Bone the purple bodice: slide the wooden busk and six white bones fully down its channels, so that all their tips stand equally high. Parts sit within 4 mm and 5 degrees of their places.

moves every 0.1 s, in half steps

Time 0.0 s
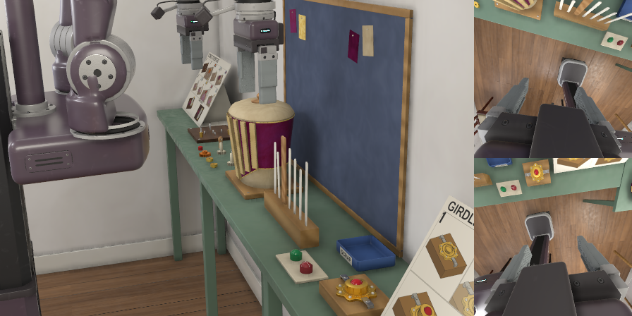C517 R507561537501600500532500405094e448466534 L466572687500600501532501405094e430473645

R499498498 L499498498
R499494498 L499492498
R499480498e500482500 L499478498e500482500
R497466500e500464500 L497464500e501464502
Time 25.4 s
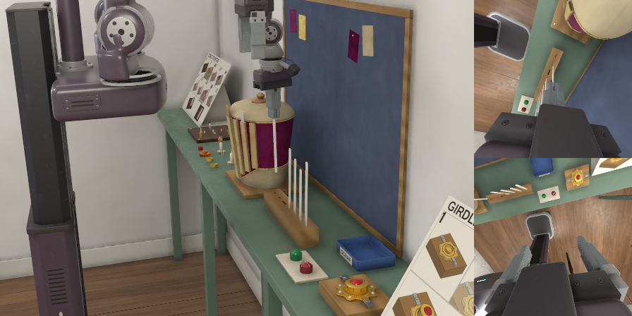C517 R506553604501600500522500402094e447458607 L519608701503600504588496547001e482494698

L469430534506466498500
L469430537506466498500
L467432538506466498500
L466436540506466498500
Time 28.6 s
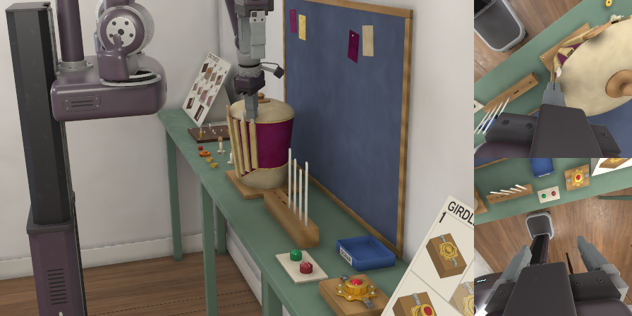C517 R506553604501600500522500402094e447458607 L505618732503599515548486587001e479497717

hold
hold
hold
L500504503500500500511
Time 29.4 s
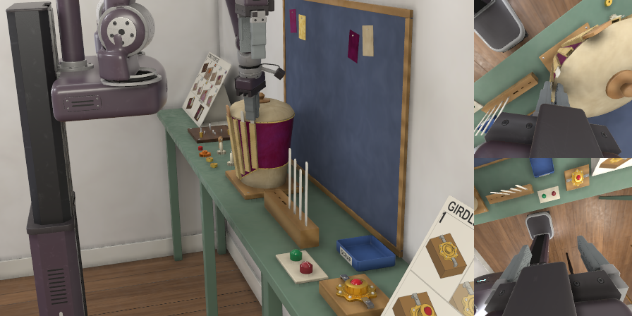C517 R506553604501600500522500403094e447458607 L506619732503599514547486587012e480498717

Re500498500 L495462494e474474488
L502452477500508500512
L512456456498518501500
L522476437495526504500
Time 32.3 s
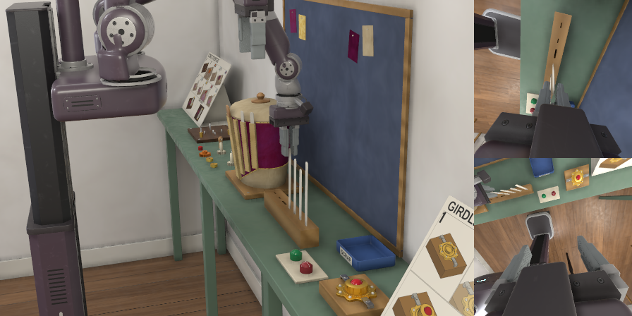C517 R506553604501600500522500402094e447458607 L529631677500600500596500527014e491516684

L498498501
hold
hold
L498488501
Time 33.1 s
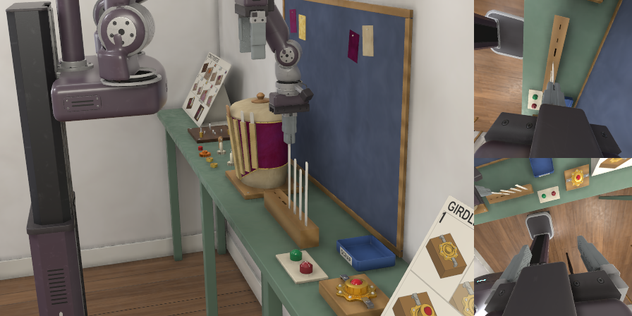C517 R506553604501600500522500402094e447458607 L529620677500600500596500527001e488507685

L475406526502494499500
L461410547503492497500
L448422563503490497500
L443432572503490497500
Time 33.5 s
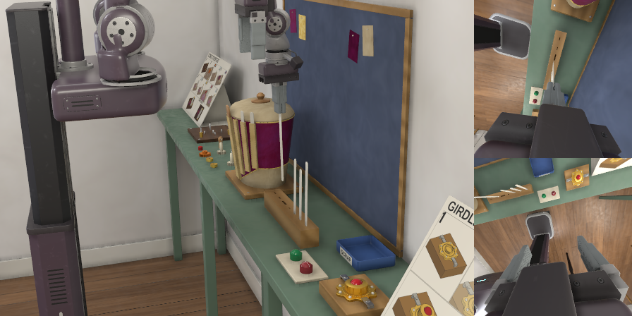C517 R506553604501600500522500402094e447458607 L522601685503600501595497532001e478490691

L440436575503490497500
L437438577504490499500
L437440580504492499500
L437444580504492499500
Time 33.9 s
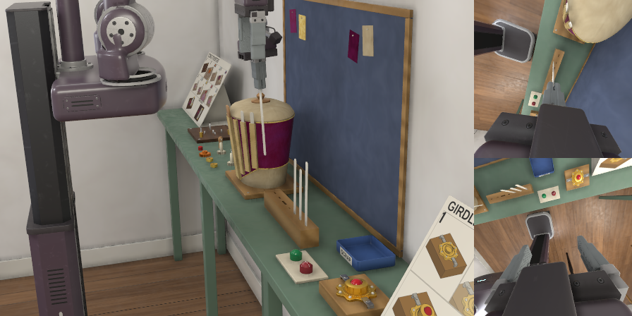C517 R506553604501600500522500402094e447458607 L509588702506600503592493538001e464476700

L435448581504490499500
L434450583503490497500
L432454584503490497500
L434458585504490499500
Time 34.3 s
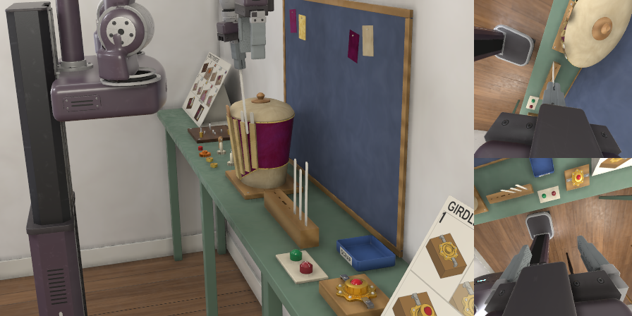C517 R506553604501600500522500402094e447458607 L496578719509600505589490545001e449467706

L437462590504490499500
L449470585504492499500
L463476576504494499500
L477484554
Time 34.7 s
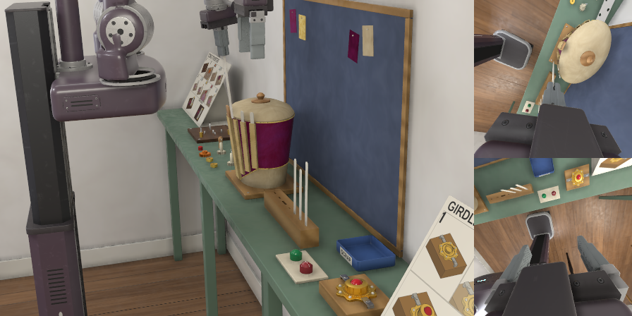C517 R506553604501600500522500402094e447458607 L485572737510599507586487550001e439464710

L491492526
L498498507
hold
hold
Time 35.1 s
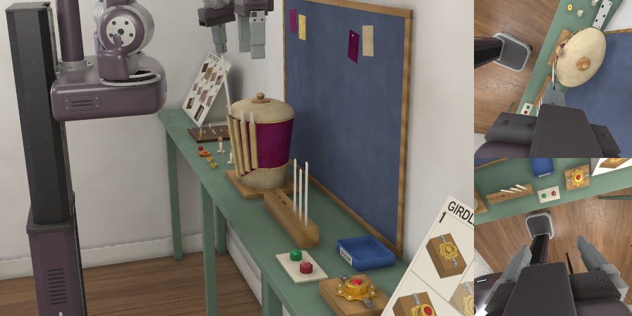C517 R506553604501600500522500403094e447458607 L485571740510599508586487550001e438464711

L507506505501498502500
L518512511
L518514511
L512512508
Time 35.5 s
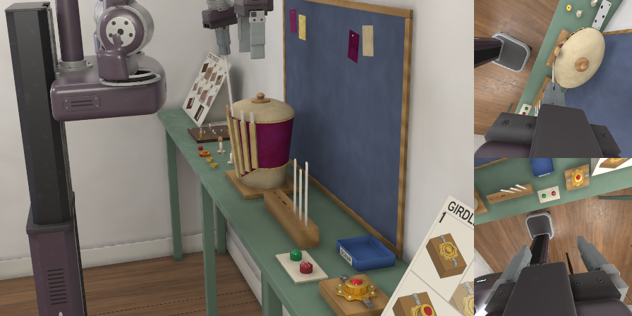C517 R506553604501600500522500403094e447458607 L487573742509599509585488551001e442465713

L507514505
L503518503
L500530500
L500548503
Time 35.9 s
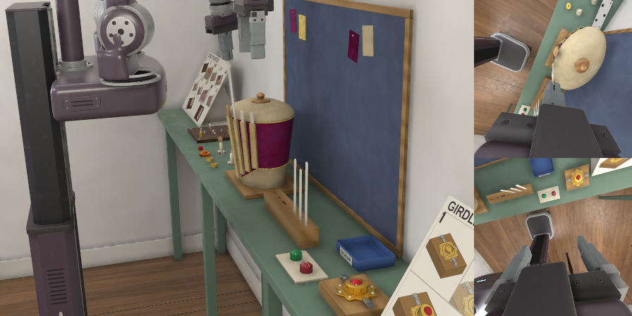C517 R506553604501600500522500402094e447458607 L489578742509599508585488551001e446468715

L502574506
L506594510
L509604511
L508606509
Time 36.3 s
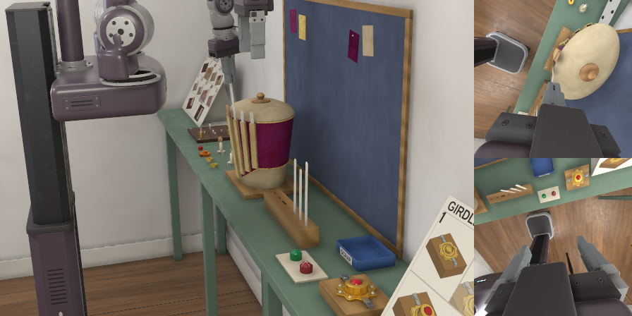C517 R506553604501600500522500402094e447458607 L490595744509599509585488551002e458478723

L506614510
L508604512
L503576510
L501542507
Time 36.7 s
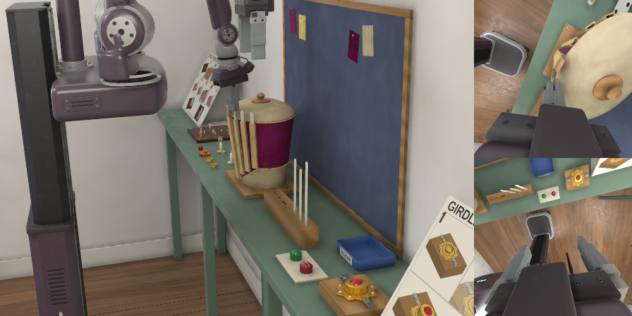C517 R506553604501600500522500402094e447458607 L492616745508599508585489551002e468494729

hold
hold
hold
L495500504500500500511
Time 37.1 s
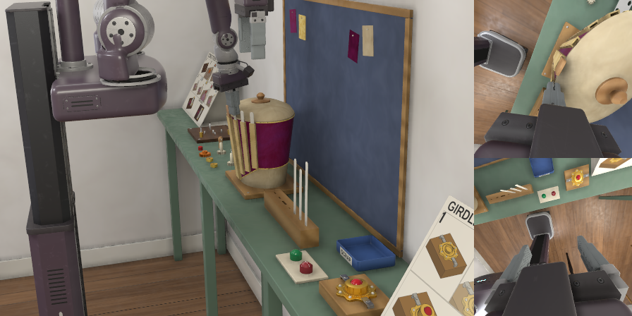C517 R506553604501600500522500402094e447458607 L493618745509599508585488551001e469496730

hold
L497500503
hold
L499492498502500499512
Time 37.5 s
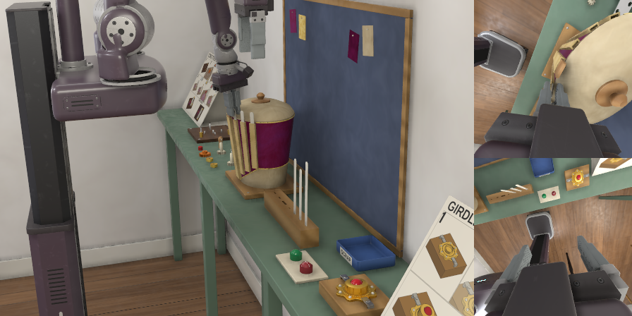C517 R506553605501600500522500403094e447458607 L492619746509599508585488551012e469496730

L497468497
Re501500502 L500450487498502501500e495454488
Re500500500 L513450457497512505500e511454472
L530466424494522508500
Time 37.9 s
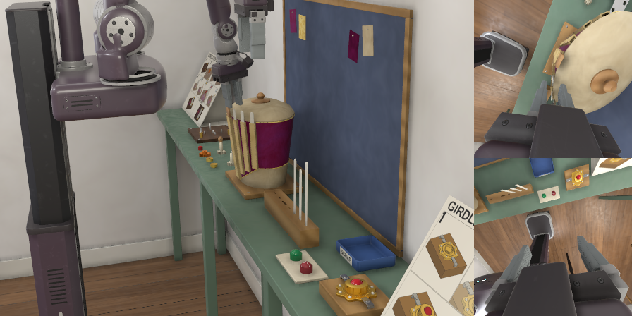C517 R506553604501600500522500402094e447458607 L493610742509599508587489548024e468488726

L542486404492528512500
L547504397492528512500
L548514396492522509500
L549518398492516506500
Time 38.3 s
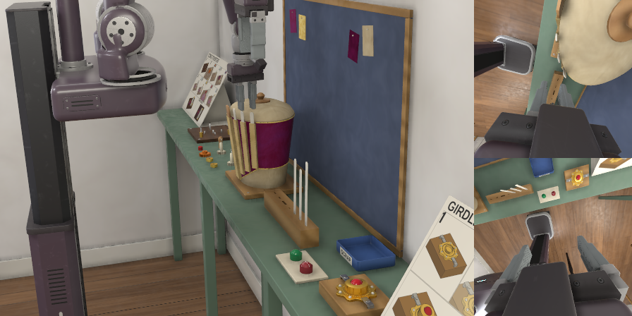C517 R506553604501600500522500403094e447458607 L503610722501600502595498531024e476489714

L549522400494510502500
L548528402
L548530402
L549530403499500498500
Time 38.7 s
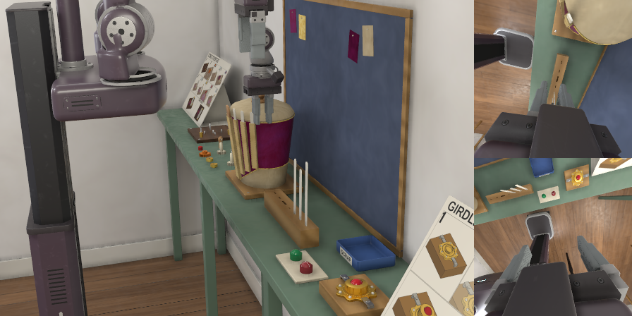C517 R506553604501600500522500402094e447458607 L514616701499600501596500527024e484497700

L549530403
L546530403
L549530403
L547530407
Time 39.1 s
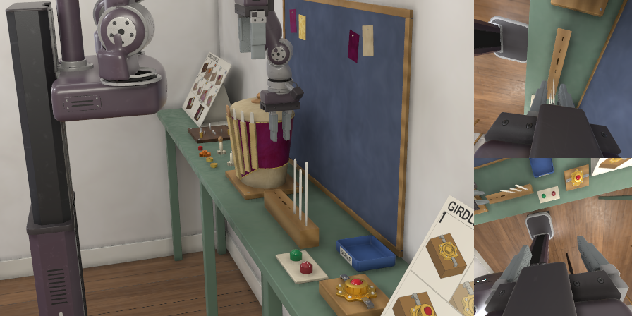C517 R506553604501600500522500402094e447458607 L525623681499600501596501527024e489507687

L541526418
L531520434
L516510463
L505502488
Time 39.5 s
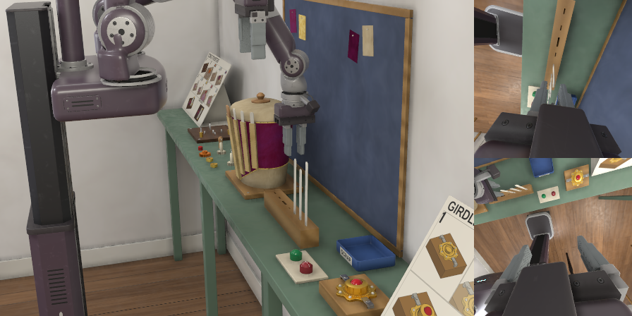C517 R506553604501600500522500403094e447458607 L532627667499600501596500527024e491516678

hold
hold
hold
hold
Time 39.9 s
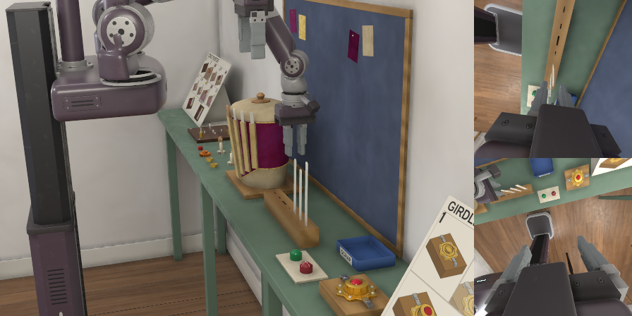C517 R506553604501600500522500402094e447458607 L532627667500600500596500527024e491516678

L497514503
L495528504500500500490
L497532503
L497528503
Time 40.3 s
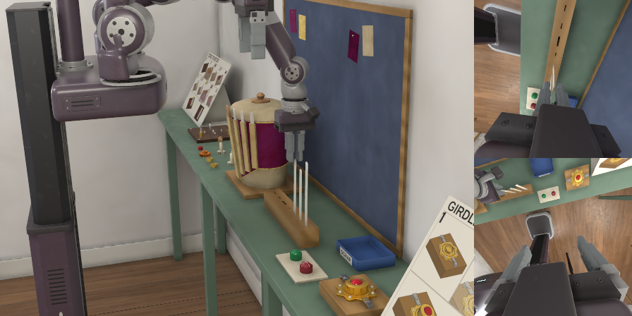C517 R506553604501600500522500402094e447458607 L532632667500600500596500527014e492520678

L498516501
hold
hold
L496498501500500500486
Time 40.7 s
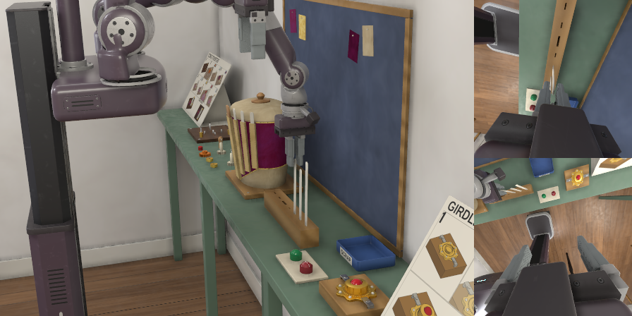C517 R506553604501600500522500402094e447458607 L532635667500600500596500527014e492522678

hold
L498498501
hold
L498494501
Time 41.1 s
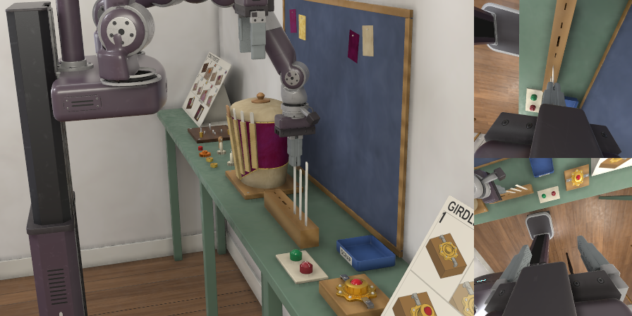C517 R506553604501600500522500402094e447458607 L532635667500600500596500527001e492522678

L498478501
L498458501
L498434501
L495416504
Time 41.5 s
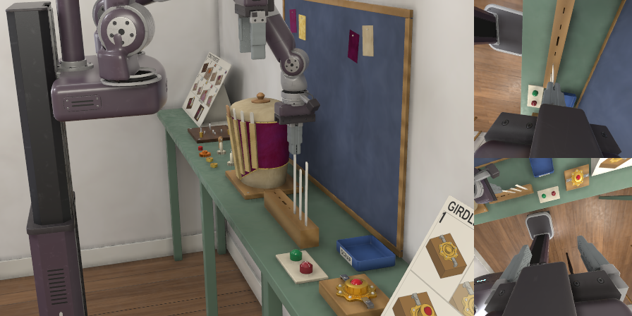C517 R506553604501600500522500402094e447458607 L532624667500600500596500527001e490515679

L483412523499504498500
L469418544500510497500
L457434563500512497500
L447448577499512498500
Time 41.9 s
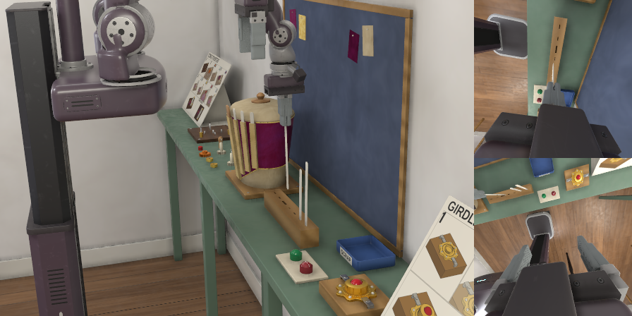C517 R506553604501600500522500402094e447458607 L525608677503600499598497520001e484498685

L444456582499510498500
L444458585500510500500
L444460585500512500500
L444460582502512499500
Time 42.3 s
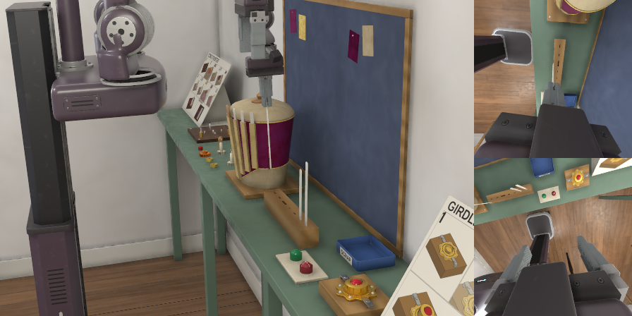C517 R506553604501600500522500402094e447458607 L514600695505600498599496512001e475485696

L442462583502510499500
L441464585499510498500
L444466585499512498500
L444466585502512499500
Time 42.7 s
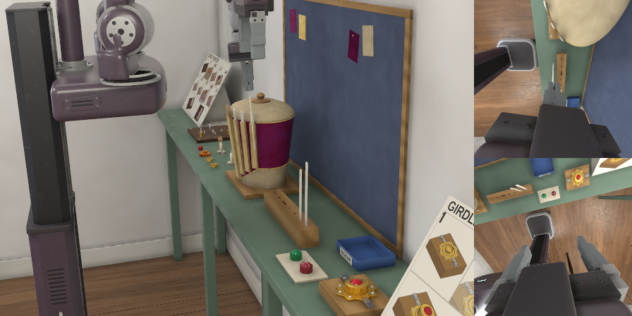C517 R506553604501600500522500402094e447458607 L502592712507600497600493504001e464477706

L442468586502512499500
L442470586502510499500
L442470586502510499500
L440470587502512499500
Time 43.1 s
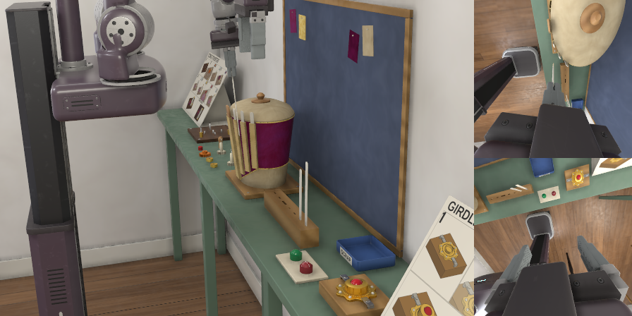C517 R506553604501600500522500402094e447458607 L490586731509600496600491496001e453471715

L442474586500512500500
L445476589499510498500
L449476591500510497500
L454478594502512499500
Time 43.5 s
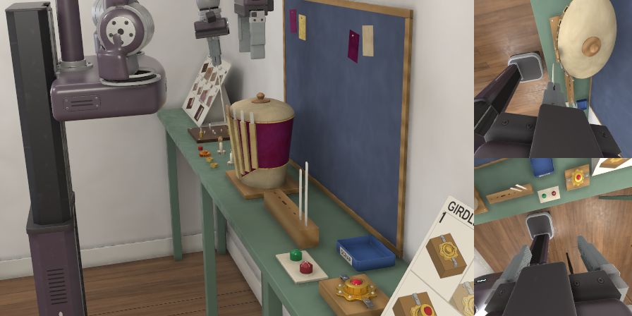C517 R506553604501600500522500402094e447458607 L479580750511599494599489488001e444469722

L462480598502512499500
L475480600502510499500
L490482603502510499500
L502484601502512499500
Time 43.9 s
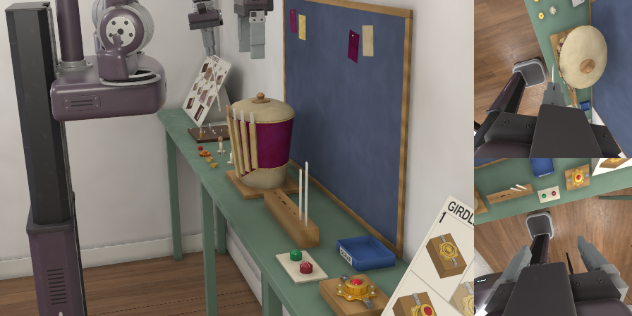C517 R506553604501600500522500402094e447458607 L476576771512599493597487480001e441472732

L510488586502508499500
L513492565
L509494535503502500500
hold
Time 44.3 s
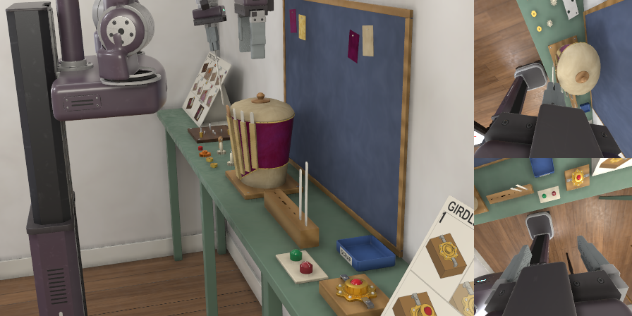C517 R506553605501600500522500402094e447458607 L478575783512599492596487477001e443476740

hold
hold
hold
hold
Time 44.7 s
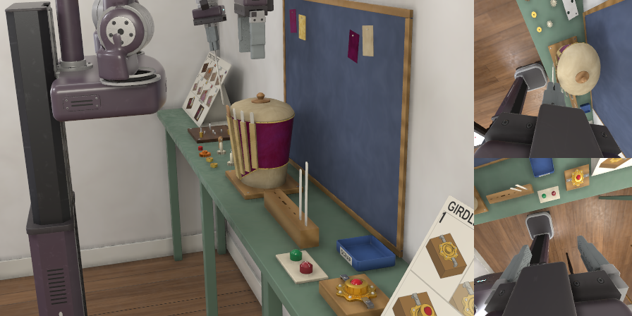C517 R506553604501600500522500403094e447458607 L478575782512599493596487477001e443476740

L512506495
L523512491
L522512489
L515512493
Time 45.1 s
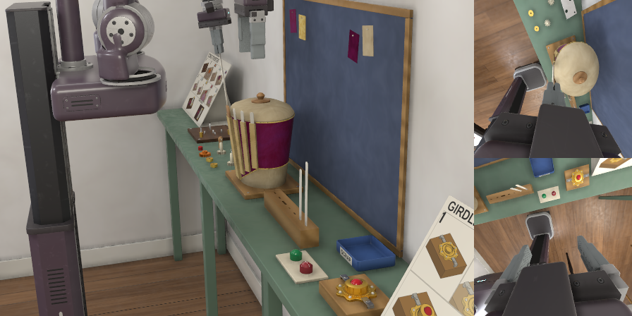C517 R506553604501600500522500403094e447458607 L482578781512599493596487477001e445477740

L507514496
L502518496
L499530496
L500546494
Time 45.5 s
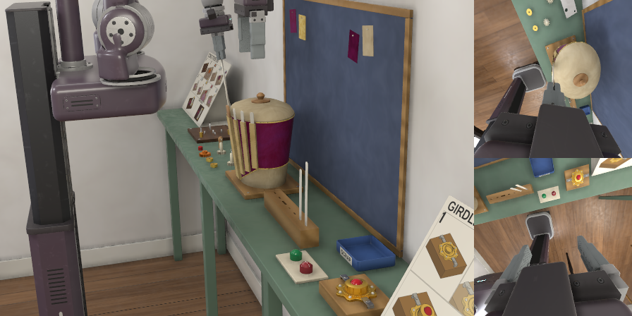C517 R506553604501600500522500402094e447458607 L483583781512599493596487477001e447480742

L505566493
L509582492
L511592491
L509594492
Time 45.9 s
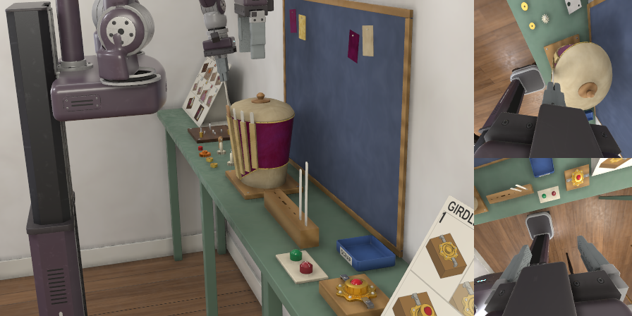C517 R506553604501600500522500402094e447458607 L485602779511599493596487477001e453489748

L509592492
L508586491
L505562493
L502536496
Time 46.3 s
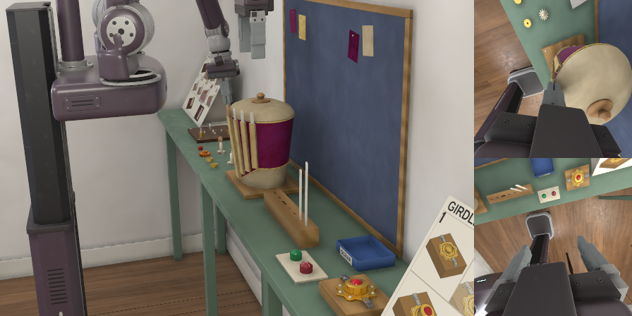C517 R506553605501600500522500402094e447458607 L487618778511599493596487477001e458502753

hold
hold
L499502498
hold
L499502498500500500511
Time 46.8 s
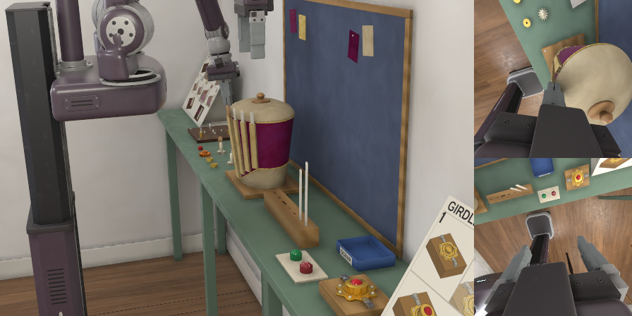C517 R506553604501600500522500402094e447458607 L487618778512599493596487477001e459503753

hold
hold
hold
L496492498500500500512
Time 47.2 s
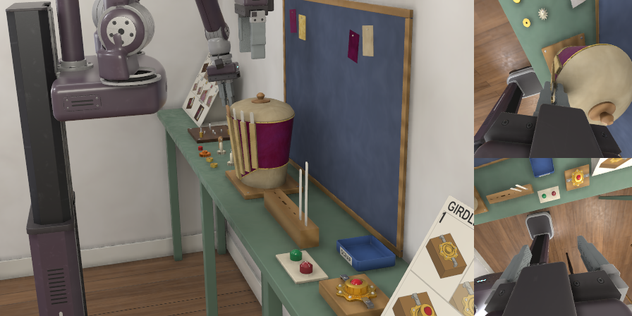C517 R506553605501600500522500402094e447458607 L487619778512599493596487477012e459503753

L494468500
L496446495500498500500
L508444467503488503500
L524454432502478506500
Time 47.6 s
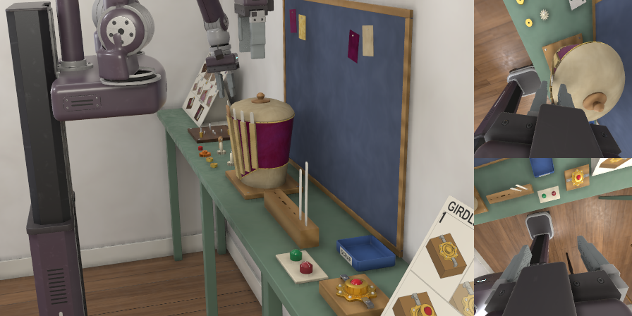C517 R506553605501600500522500402094e447458607 L488610776511599494597488480024e458496749

L536472409502472509500
L539486401502470509500
L539496398502470509500
L538502397501470507500
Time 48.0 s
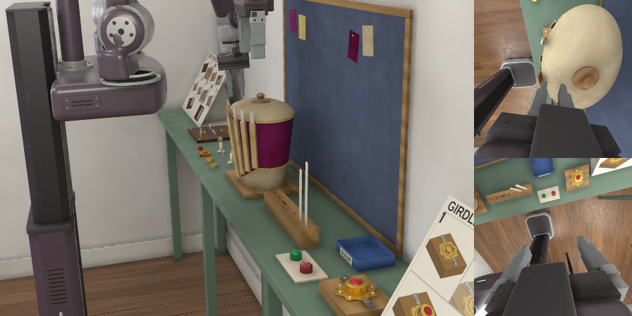C517 R506553604501600500522500402094e447458607 L496607756506600498600494501024e465490736

L538504399501470507500
L537506398501470507500
L537508398500474506500
L538512397500480506500
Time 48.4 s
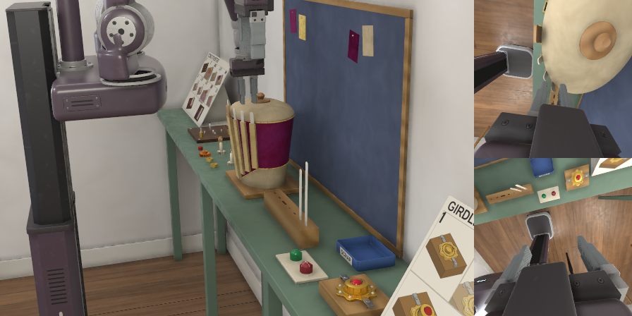C517 R506553604501600500522500403094e447458607 L504609734501600500597499522024e473490722

L538516399500490503500
L537520398
L537524398
L538528399
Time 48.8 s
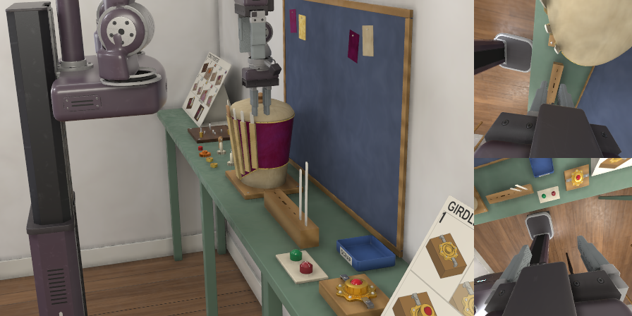C517 R506553604501600500522500402094e447458607 L512613713500600501596500527024e481494708

L538530402
L536532401
L536532401
L538532402
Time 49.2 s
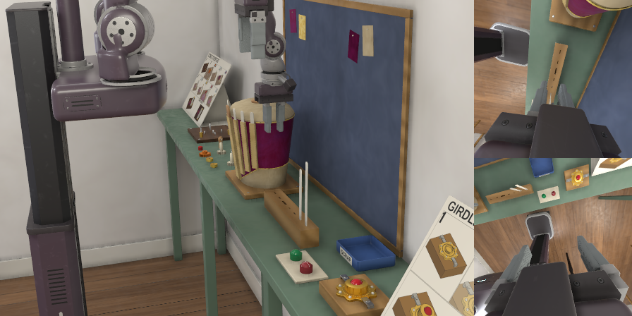C517 R506553604501600500522500402094e447458607 L521620692499600501596500527024e486503694

L538532402
L536532404
L536532404
L536530406
